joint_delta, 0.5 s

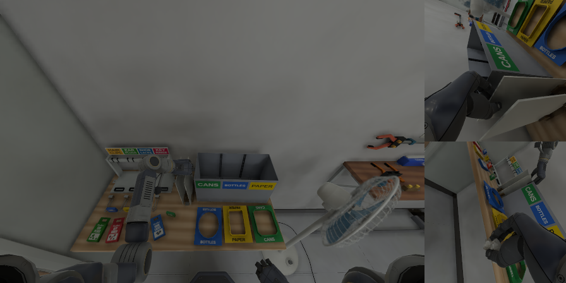R joints 18 -41 22 86 87 -63 -148, 190 -210 842, 44 0 -90, 55 79 27, 14, tips 16 27 125, 21 55 126, 4 57 126, -13 51 123, -28 51 109. L joints 10 24 -6 79 42 -78 -104, 565 135 1021, 51 0 -86, 0 100 0, 0, tips 15 -41 124, 19 -53 125, 4 -54 125, -13 -53 123, -28 -52 109. Torso joints 780. Base. Head 0 42. Camera 116 0 1648, 74 0 -67, 0 -100 0

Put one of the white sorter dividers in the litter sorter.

R500500500500501500499486t500505499i500498499m500499500r500499499l500500500 L501509499516498480516500t506463479i501518492m500510495r502507497l500500500 B500500500 E499499
